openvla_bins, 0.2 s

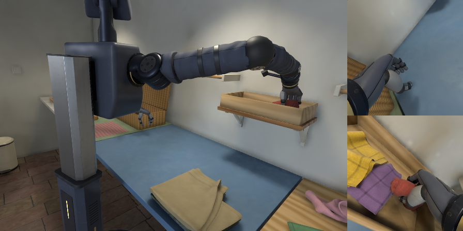R 524 -26 905, -4 96 29, 70 -18 69, 16, tips 14 26 124, 21 58 125, 5 56 125, -13 51 122, -28 53 109. L -200 60 1390, 8 95 31, -95 16 -25, 37, tips 15 -21 124, 21 -73 125, 4 -73 125, -13 -73 121, -28 -75 109. Base. Camera 556, 5 -96 -27

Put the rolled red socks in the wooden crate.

127 128 128 127 128 128 32 128 128 128 128 128 128 128 128 128 128 128 128 128 128 128 128 128 128 128 128 128 99 128 128 128 128 128 128 128 128 128 128 128 128 128 128 128 128 128 128
